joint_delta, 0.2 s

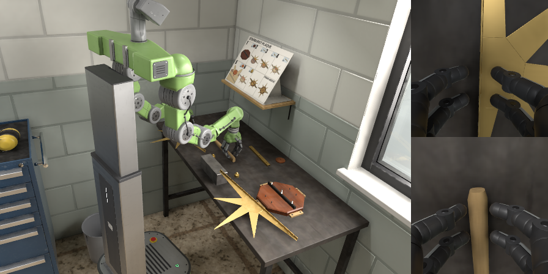R joints -12 3 44 51 140 120 -13, 539 -98 856, 1 1 -100, -96 28 -1, 25, tips 18 -22 146, 18 19 146, -18 20 146, -18 -20 146. L joints 12 2 33 68 133 129 112, 511 293 854, 0 0 -100, -99 16 0, 24, tips 19 20 147, 18 -20 147, -18 -20 147, -18 21 147. Torso joints 771. Base. Camera -677 -1230 1864, 59 65 -48, 76 -65 5

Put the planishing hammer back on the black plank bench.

R499488540503469552470515t500493500i500508500m500508500r500493500 L500504481500518472518499t499500500i500501500m500500499r500499500 B500500500
